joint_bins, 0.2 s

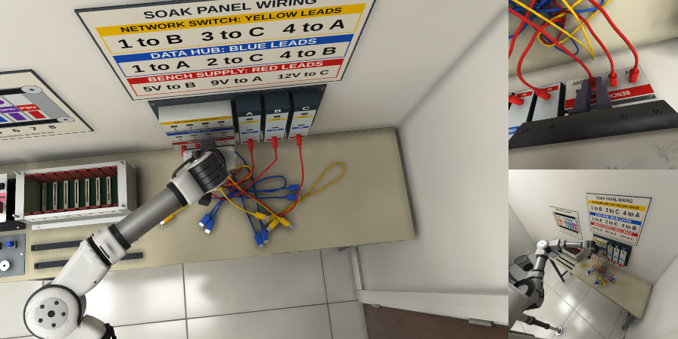R joints -37 105 92 103 100 70 118, 826 -146 135, 46 -6 -88, 15 99 1, 11. Torso joints 603. Base. Camera 491 -165 1189, 24 -6 -97, -25 -97 0

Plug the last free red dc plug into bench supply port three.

128 128 128 128 127 128 128 59 128 128 128 128
